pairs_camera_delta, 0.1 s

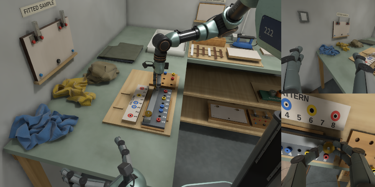R 88 -44 1006, -3 80 60, -2 -60 80, 24, tips 0 -21 145, 12 20 146, -12 20 146. L -110 156 463, -72 -38 59, 70 -37 61, 126, tips 0 75 145, 12 -74 147, -12 -74 147. Base. Camera 635, 3 -80 -60

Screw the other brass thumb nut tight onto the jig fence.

R: position x=+0 y=-5 z=-4 rotation rx=+0.0 ry=+0.3 rz=+0.2 grip=+5 thumb thumb_x=+0 thumb_y=-2 thumb_z=+0 index index_x=+0 index_y=+4 index_z=+0 middle middle_x=+0 middle_y=+4 middle_z=+0 | L: position x=+0 y=+0 z=+0 rotation rx=+0.0 ry=+0.0 rz=+0.1
